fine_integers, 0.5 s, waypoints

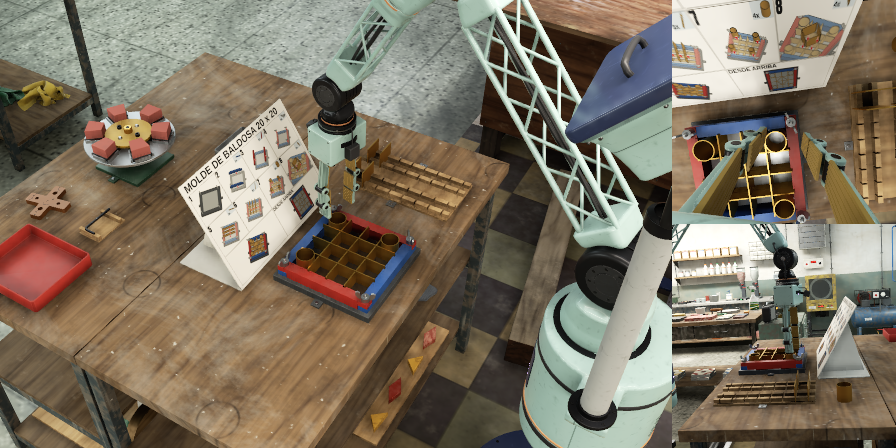R 729 -86 109, 0 -1 -100, -24 -97 0, 70. Base. Camera -54 1171 1403, 39 -62 -68, -85 -53 0
72912,-8632,10921,31124,-3855,88,6983,0,0,0

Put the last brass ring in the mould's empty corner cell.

82389,-24959,11085,31126,-3986,49,6983,-8,-7,-4
